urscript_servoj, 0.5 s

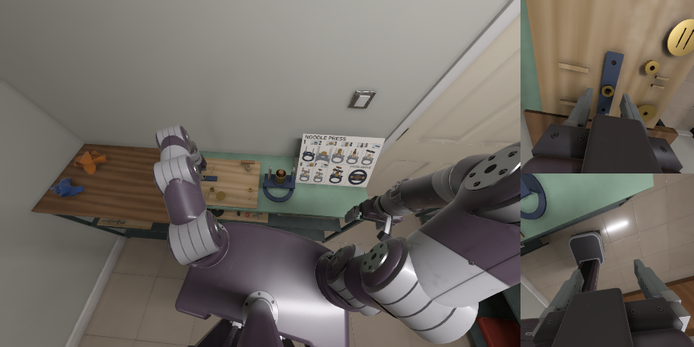R joints 28 -4 26 134 0 24 -28, 258 -292 332, 0 0 -100, 0 -100 0, 94. L joints 36 71 18 61 0 30 -116, 444 465 71, -1 -1 -100, -98 -17 1, 52. Torso joints 872. Camera 9 17 933, 51 12 -85, 23 -97 0
servoj([0.4854, -0.0730, 0.4544, 2.3384, -0.0031, 0.4218, -0.4827]) # right
rq_move(0) # right
servoj([0.6254, 1.2462, 0.3171, 1.0578, 0.0068, 0.5306, -2.0278]) # left
rq_move(114) # left
set_torso([0.872])

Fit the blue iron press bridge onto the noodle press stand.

servoj([0.4861, -0.0730, 0.4546, 2.3386, -0.0027, 0.4214, -0.4837]) # right
servoj([0.6293, 1.3808, 0.2970, 0.9558, 0.0071, 0.5179, -2.0318]) # left
